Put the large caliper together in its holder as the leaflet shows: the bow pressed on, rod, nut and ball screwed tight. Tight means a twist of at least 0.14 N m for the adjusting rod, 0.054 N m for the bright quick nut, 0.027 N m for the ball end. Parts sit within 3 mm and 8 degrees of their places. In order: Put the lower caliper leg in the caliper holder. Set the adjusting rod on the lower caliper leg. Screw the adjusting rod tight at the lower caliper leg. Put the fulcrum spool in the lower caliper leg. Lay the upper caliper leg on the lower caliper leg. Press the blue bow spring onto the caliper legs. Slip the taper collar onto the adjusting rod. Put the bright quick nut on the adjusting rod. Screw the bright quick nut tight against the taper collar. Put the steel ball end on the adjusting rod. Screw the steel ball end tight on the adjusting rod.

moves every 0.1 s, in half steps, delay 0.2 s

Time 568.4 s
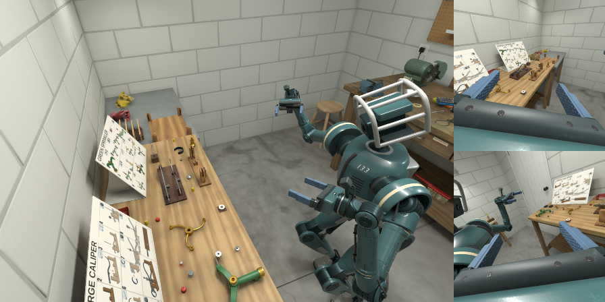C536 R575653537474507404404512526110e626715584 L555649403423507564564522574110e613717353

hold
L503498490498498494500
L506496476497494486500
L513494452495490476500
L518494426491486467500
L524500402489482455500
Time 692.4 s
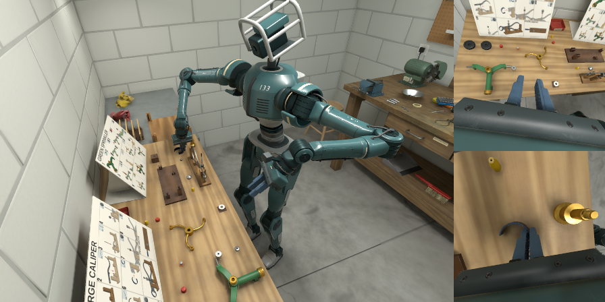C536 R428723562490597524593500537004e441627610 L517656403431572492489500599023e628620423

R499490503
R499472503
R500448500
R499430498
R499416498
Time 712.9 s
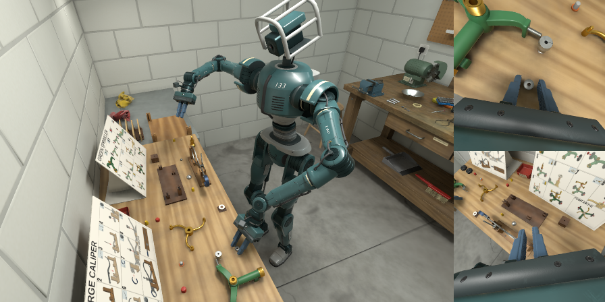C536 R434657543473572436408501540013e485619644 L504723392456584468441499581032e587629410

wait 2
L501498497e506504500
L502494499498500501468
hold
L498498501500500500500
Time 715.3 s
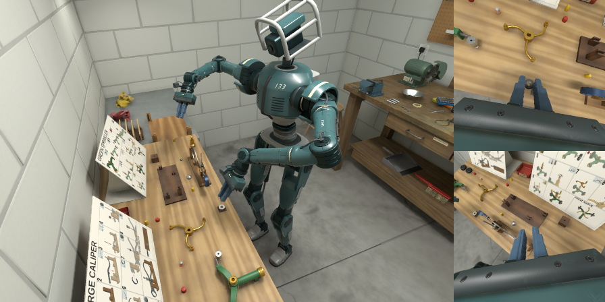C536 R434656543472572436408501540013e485620644 L487694440450584479462500592017e572619412

L457462625502518499500e416488538
L458466622500518500500e411486548
L456466623499518503500e414486554
L457470625501518502500
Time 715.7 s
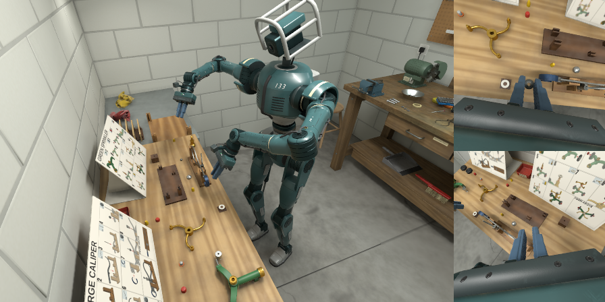C536 R434656543472572436408501540013e485620644 L478686466448585486474500597017e554617420

L459472619501516502500
L465478606500514500500
L471482589501512502500
L479488562501510502500e463494543
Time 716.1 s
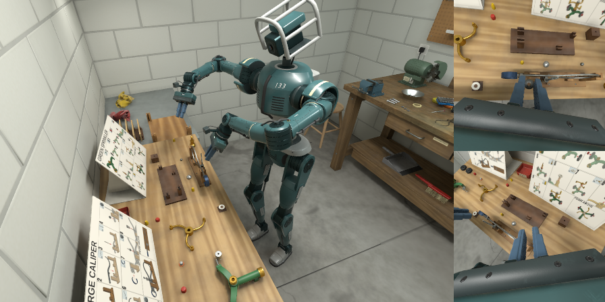C536 R434657543473572436408501540013e485620644 L470680491447584492485500599017e538616433

L486492540
L493496520500504500500
hold
hold
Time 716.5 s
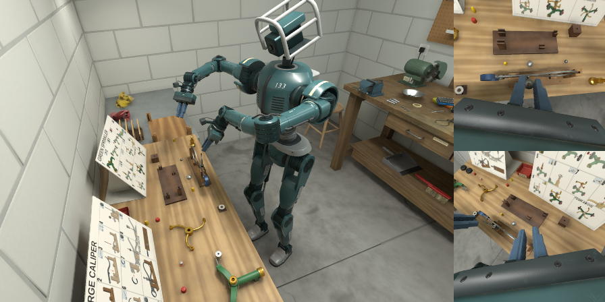C536 R434657543473572436408501540013e485620644 L466679500446584495490500599017e532615440

hold
L497502499
L495504498
L492506497
L490506496
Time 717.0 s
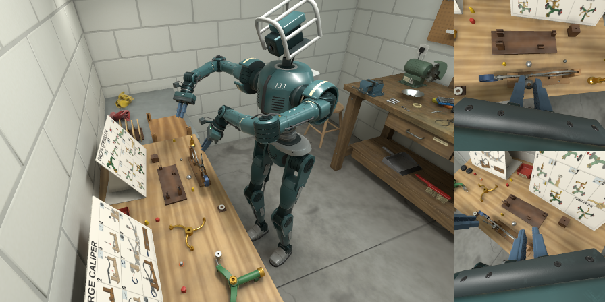C536 R434656543473572436408501540013e485620644 L466679500446584495491500600017e532616440

L490504496
L491504495
L492506497
L490506496502500499500
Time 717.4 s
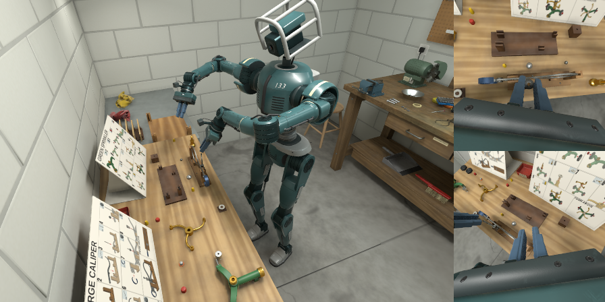C536 R434656543473572436408501540013e485620644 L464680499446584495491500600017e532616440

L492506497
L497506499
L500510500
L500510500
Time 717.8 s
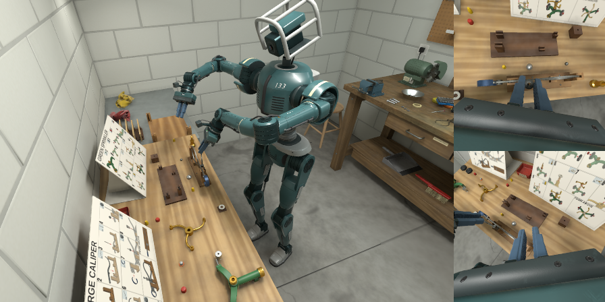C536 R434657543473572436408501540013e485620644 L463681499446584496491499600017e532617440

L500510500
L500510500
L500508500
L500504500
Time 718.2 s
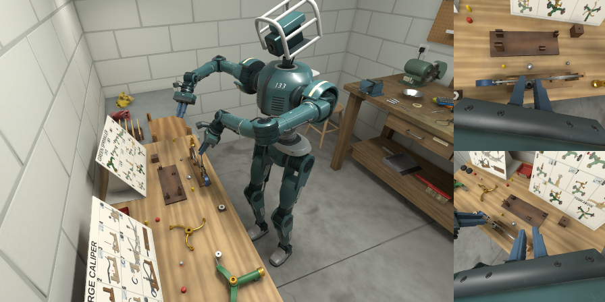C536 R434656543473572436408501540013e485620644 L463683499446584496491499600017e532619440

hold
hold
L500518500
L500538500
L500554500
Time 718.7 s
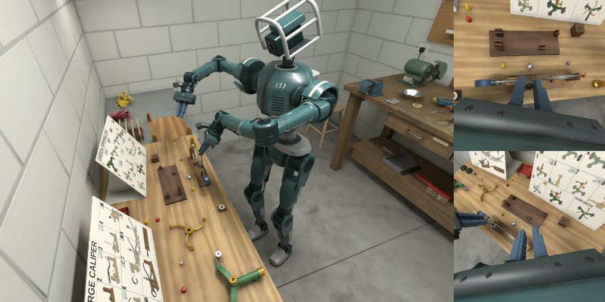C536 R434656543473572436408501540013e485620644 L463685499446584496491499600017e532620440

L500556500
L500548500e498524507
L501536502e500516504
L501526502e500514504
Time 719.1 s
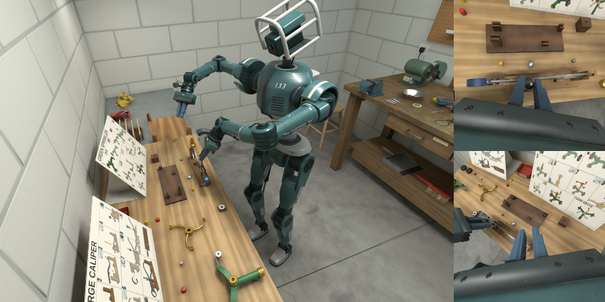C536 R434656543473572436408501540013e485620644 L463695499446584496491499600017e532626442

L501520502e500512504
L500510500
hold
hold
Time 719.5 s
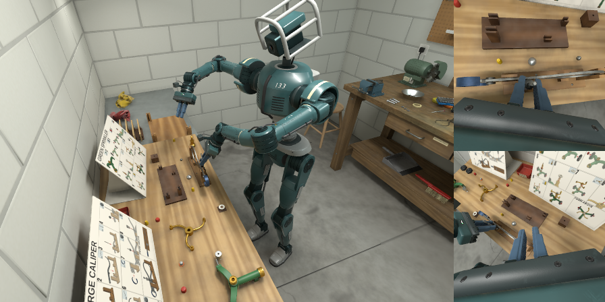C536 R434656543473572436408501540013e485620644 L463700499446584496491499600017e531628443

L500502500500500500516
hold
hold
hold
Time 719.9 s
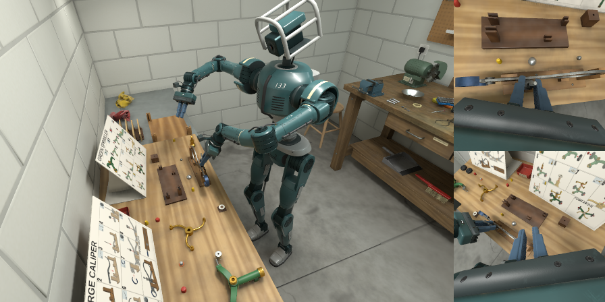C536 R434657543473572436408501540013e485620644 L463700499446584496491499600026e531628443

L504492500
L511478500
L520464501
L526452500
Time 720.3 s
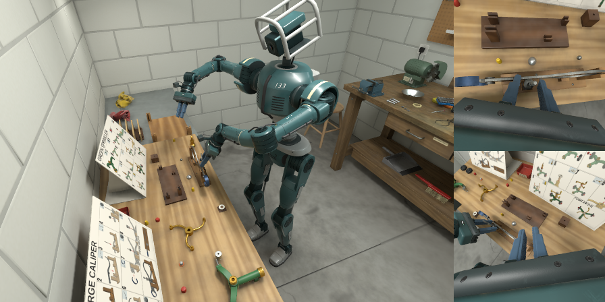C536 R434657543473572436408501540013e485620644 L463699499446584496491499600033e532627442

L526452500
L520464501
L512478502
hold
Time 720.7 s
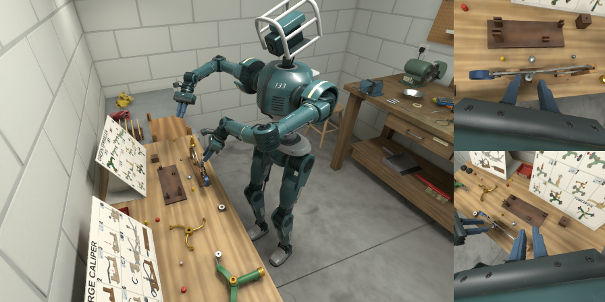C536 R434656543473572436408501540013e485620644 L468690499446584496491499600033e533623439

hold
L500500500
hold
L500492500
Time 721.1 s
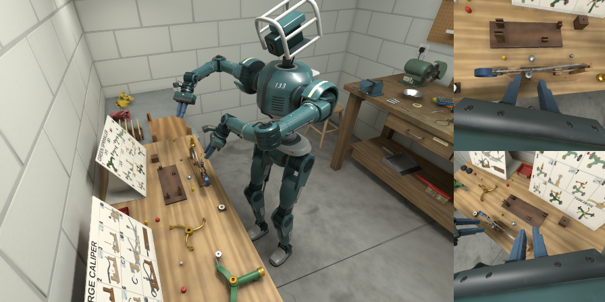C536 R434656543473572436408501540013e485620644 L469688499446584496491499600033e534622438

L500476500e499480498
L500458500e499468498
L502442499
L502442499
L500454500
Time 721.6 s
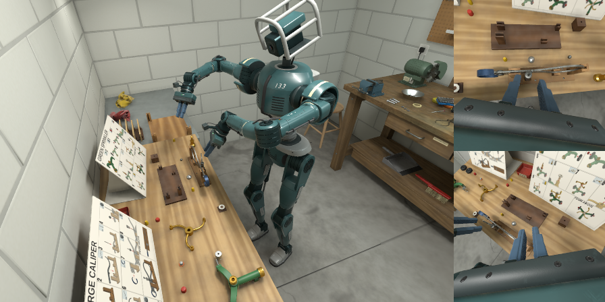C536 R434656543473572436408501540013e485620644 L469682499446584496491499600033e534616438

L500472500
hold
L500498500
hold
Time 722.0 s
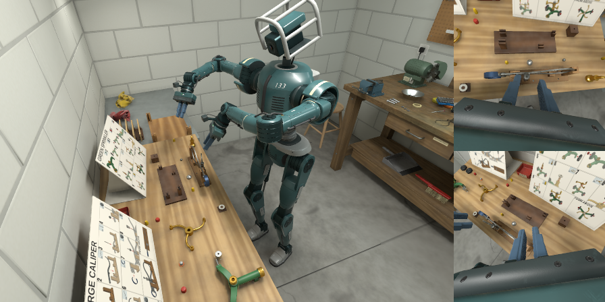C536 R434657543473572436408501540013e485620644 L469673499446584496491499600033e534613437

hold
B501499500
B503495500
B507488500
B510481500
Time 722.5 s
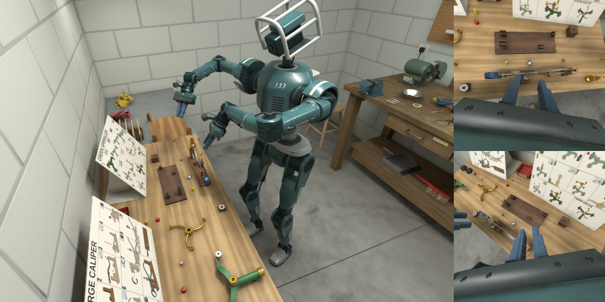C536 R433656543472572436408501540013e484620644 L469673499446584496491499600033e533613437

B514476501
B516472501
B519468501
B520465500
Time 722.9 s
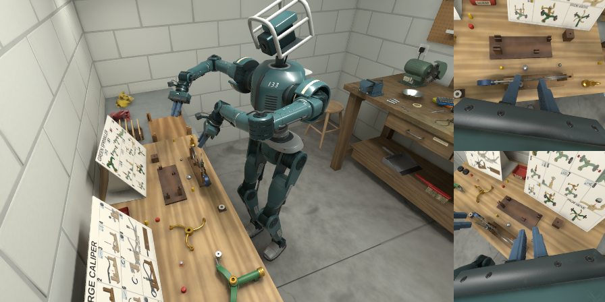C536 R424656547473572436408501540013e475620648 L459673504446584496490499600033e524613441

B521464500
B521463501
B521464501
B521465501
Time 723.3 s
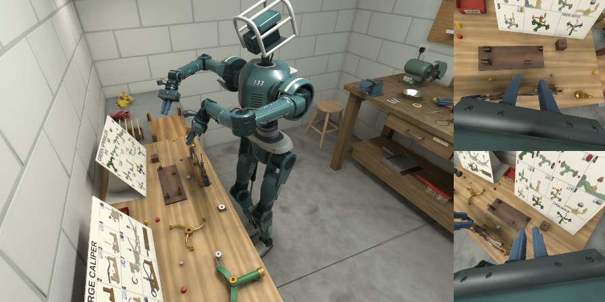C536 R408657554473572436408501540013e459620655 L443674510446584496490499600033e508613448

B519468500
B516472500
B513477500
B510482501
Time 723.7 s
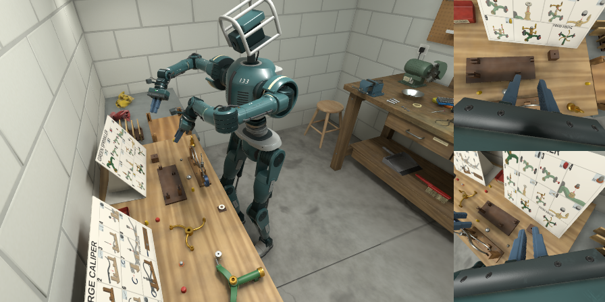C536 R393657560473572436408501540013e444620661 L428674516446584495490499600033e494613454

B507488501
hold
hold
hold
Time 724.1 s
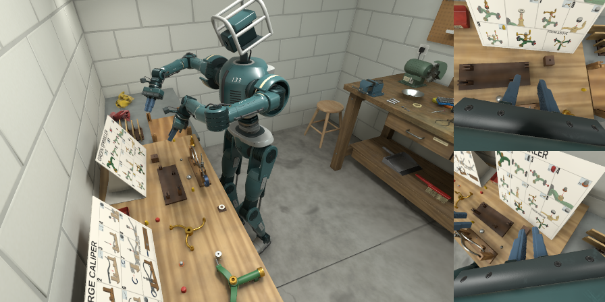C536 R387657562473572436408501539013e438620663 L423674519446584495490499599033e488613457

hold
hold
L506502483504496499500
L518502463507490495517
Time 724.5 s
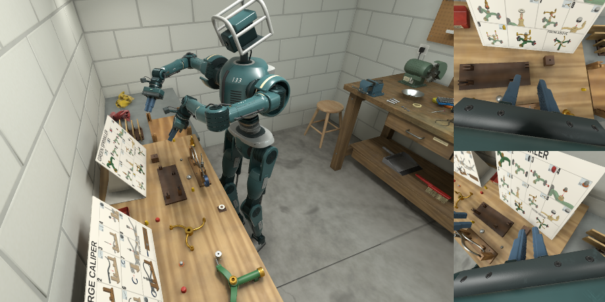C536 R388657562473572436408501540013e438620663 L423674518446584495490499599033e489613457

L531504436510484492500
L538506418512480491500
L546510400515476490500e579506434
L553514389516472487500e592504433
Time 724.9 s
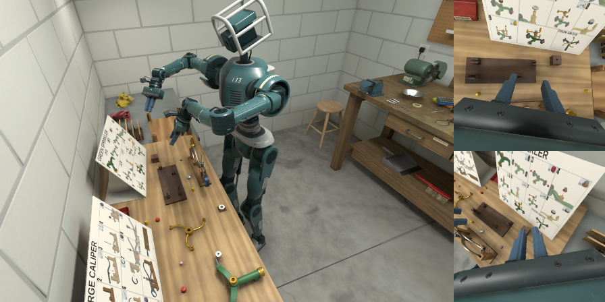C536 R388657562473572436408501539013e438620663 L429674507450587496480493598050e497614448

L556516381516470487500e599504439
L556516381514470486500e598506448
L556520381514470486500e599504456
L555522379514468486500e596504466
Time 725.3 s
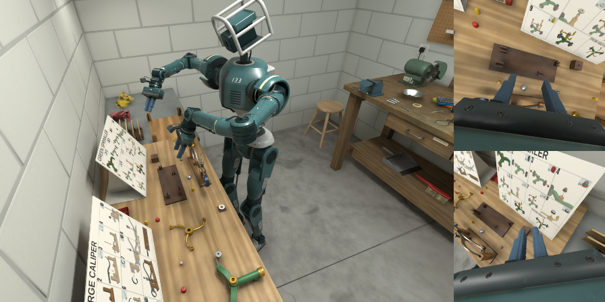C536 R388656562473572436408501539013e438619663 L440677483459591496459485590050e517615435

L555524379514468486500e589504475
L556526381512468487500
L555528384511468485500
L555530384509468486500
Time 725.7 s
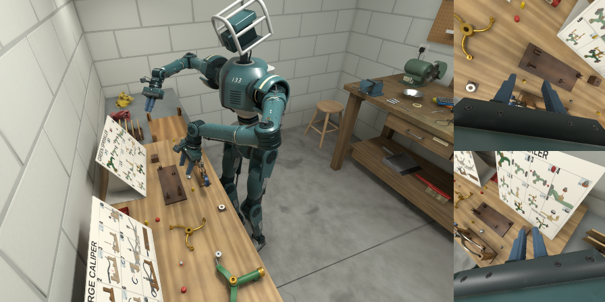C536 R388656562473572436408501539013e438620663 L453683455470595498436482575050e536616429

L555530384509468486500
L555532384507468486500
L554534382507468486500e528502500
L555538384507468486500
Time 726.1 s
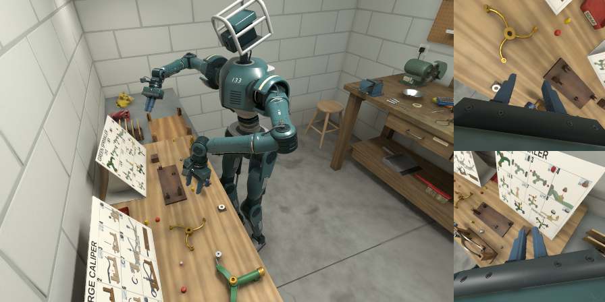C536 R388656562473572436408501540013e438620663 L465690431480598498419485557050e548619429

L553538384505468485500
L554540386505468485500
L550540388503468486500
L550542392501470487500
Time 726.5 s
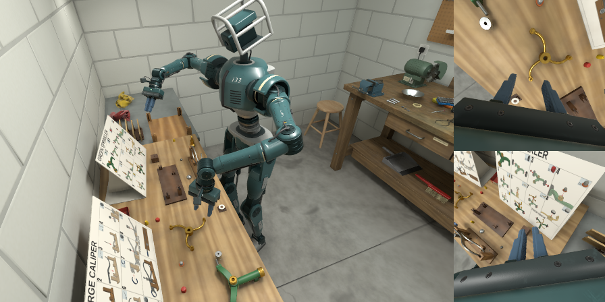C536 R388656562473572436408501540013e438620663 L475697410490599500408491539050e550620429

L544538405502474488500
L537532421501478491500
L525524443500484494500
L516516464498490494500
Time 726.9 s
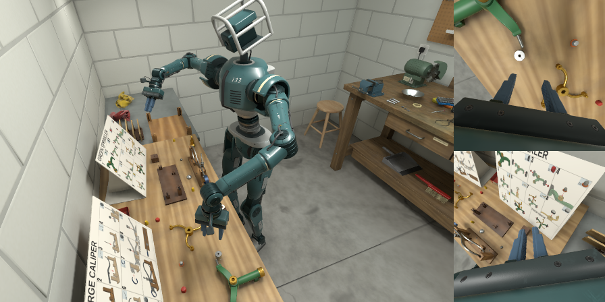C536 R388656562473572436408501540013e438620663 L485705390498600501402498520050e545625429

L508508482
L503502492499498498500
hold
hold
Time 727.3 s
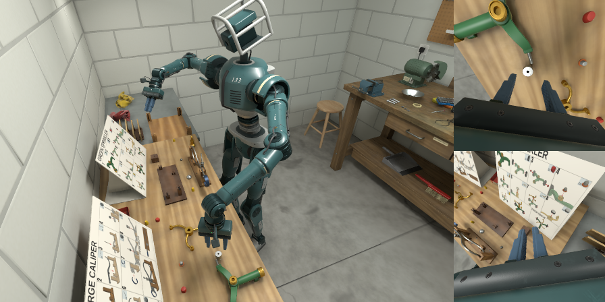C536 R388656562473572436408501540013e438620663 L487707384500600500401500515050e541627430

L500514500498500501490
L503530501
L504544500
L502548499501500502500
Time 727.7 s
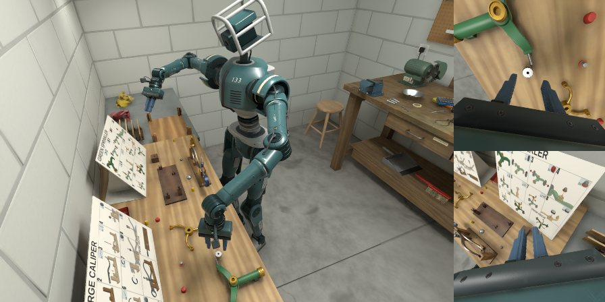C536 R388656562473572436408501540013e438620663 L488710385500600500401500515040e541628430

L502542499
L500532500
L500526500
L500522500
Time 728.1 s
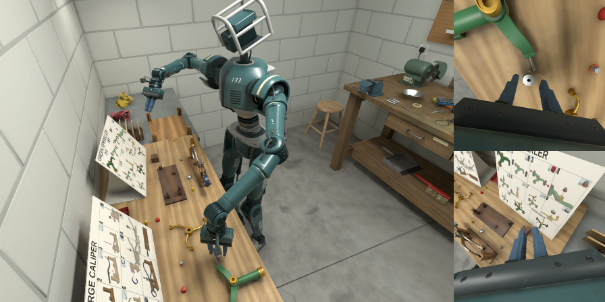C536 R388656562473572436408501540013e438620663 L488718385500600500401500515040e538632431

L500514500
hold
hold
hold
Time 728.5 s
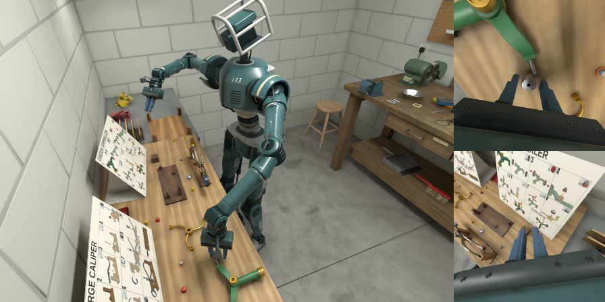C536 R388656562473572436408501540013e438620663 L488721385500600500401500515040e537634432

L500500500500500500460
hold
L500500500
hold
hold
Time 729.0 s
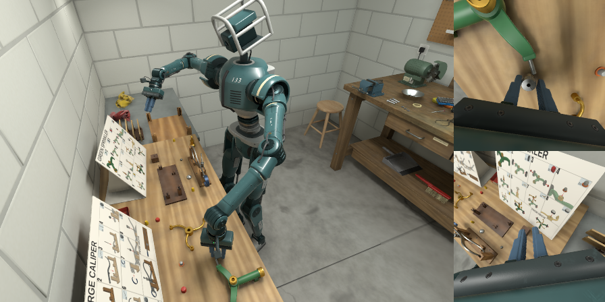C536 R388656562473572436408501540013e438620663 L488721384500600500401500515025e537634432

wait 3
L499490503
L497472510498500501500
L493454526
L488440552500498500500e542452487
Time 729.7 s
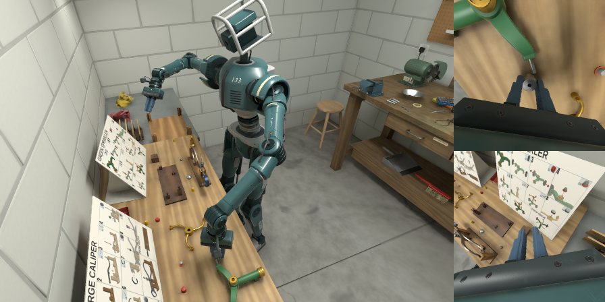C536 R387657562473572436408501540013e438620663 L488719385499600499401499515024e539633431

L483432578502496499500
L481430598502496499500
L480430611502494499500
L477434617500494500500
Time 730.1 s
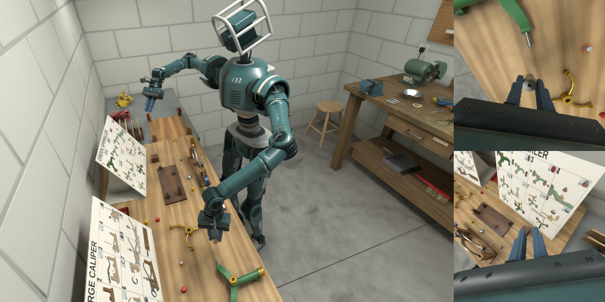C536 R388657562473572436408501540013e438620663 L484706400499600499401499513024e548623429

L476438619500494500500
L477440621502494499500
L475442622502494499500
L473444622502494499500e473478498
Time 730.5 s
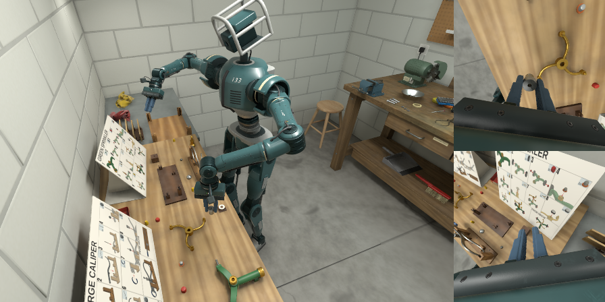C536 R388656562473572436408501540013e438620663 L480693424499600499400499509024e552618429

L474448624502494499500e461476500
L474450624502494499500e447480502
L475456626502494499500e438482505
Re500504500 L475458626500494500500
